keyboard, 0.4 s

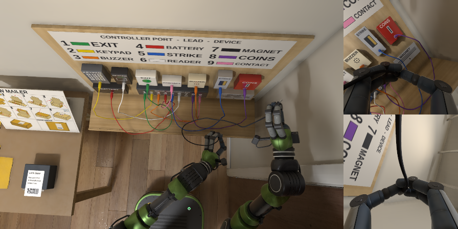R 265 679 182, -35 -56 75, -42 -62 -66, 0, tips 0 -8 129, 12 0 128, -12 11 130. L 182 1056 154, 39 7 92, 64 70 -32, 0, tips 0 7 127, 12 -6 129, -12 -11 131. Base. Camera 1268, -2 98 22, 100 2 0

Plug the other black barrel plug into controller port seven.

R> a2 f91 w3 k7 e1 l8 L> a41 f9 w14 i17 e6 j16 thumb 0 -2 -1 index 0 2 -1 middle 0 -1 3
